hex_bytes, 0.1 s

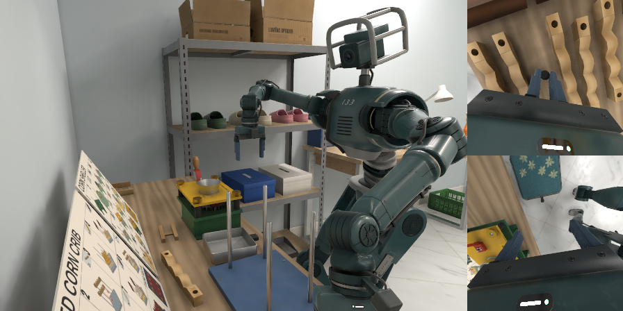R 60 264 1161, 0 100 1, 91 0 40, 94. L 171 416 356, -4 94 -34, -99 0 12, 17. Base. Camera 455, 0 22 98, 100 2 0

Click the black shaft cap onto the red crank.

8008008008008008002477E78456E97E17E3898FED800800800
